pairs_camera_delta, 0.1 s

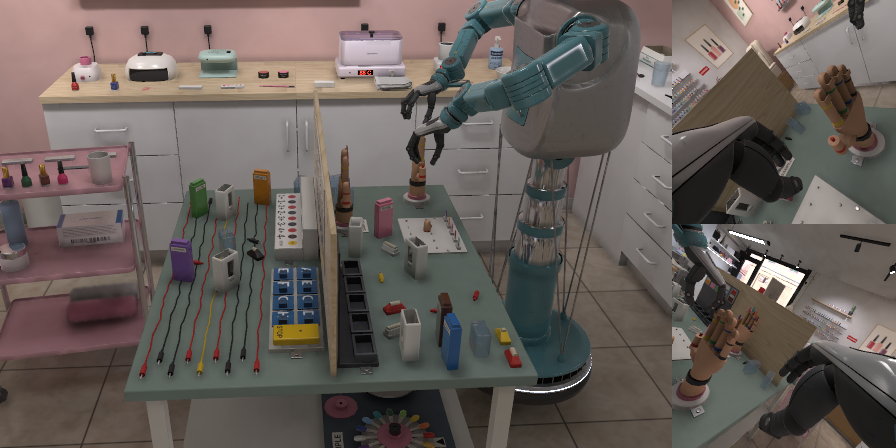R 262 -343 2261, -26 96 7, -82 -18 -55, 58, tips 15 10 124, 21 83 125, 4 83 125. L 253 -183 1969, -3 88 48, 93 20 -30, 27, tips 15 -26 125, 21 -68 125, 4 -68 125. Base. Camera 921, 0 -89 -45

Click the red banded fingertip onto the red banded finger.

R: position x=+0 y=+0 z=+0 grip=+1 thumb thumb_x=+0 thumb_y=+0 thumb_z=+0 index index_x=+0 index_y=+0 index_z=+0 middle middle_x=+0 middle_y=-1 middle_z=+0 | L: position x=-1 y=+50 z=-27 rotation rx=-0.5 ry=+6.0 rz=+2.1 grip=-1 thumb thumb_x=+0 thumb_y=+0 thumb_z=+0 index index_x=+0 index_y=+0 index_z=+0 middle middle_x=+0 middle_y=+0 middle_z=+0
